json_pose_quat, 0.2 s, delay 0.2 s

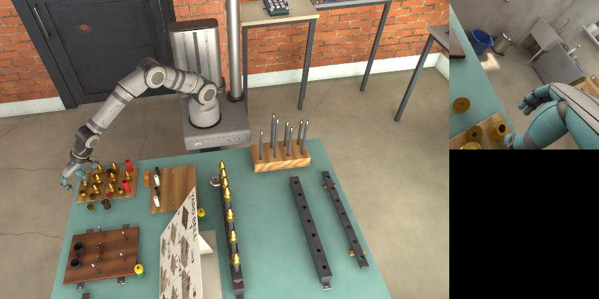R 363 -507 81, 0 0 -100, 34 -94 0, 41, tips 12 13 104, 20 66 105, 5 66 105. Base. Camera 1207 -4 1070, -68 5 -73, 12 99 -5
{"arm": {"position": [0.363, -0.507, 0.081], "rotation": [0.001, -0.985, -0.171, 0.000], "gripper": 0.041, "thumb": [0.012, 0.013, 0.104], "index": [0.020, 0.066, 0.105], "middle": [0.005, 0.066, 0.105]}, "base": [0.000, 0.000, 0.000]}

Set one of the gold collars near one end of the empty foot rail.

{"arm": {"position": [0.364, -0.506, 0.029], "index": [0.020, 0.065, 0.105], "middle": [0.006, 0.066, 0.105]}}
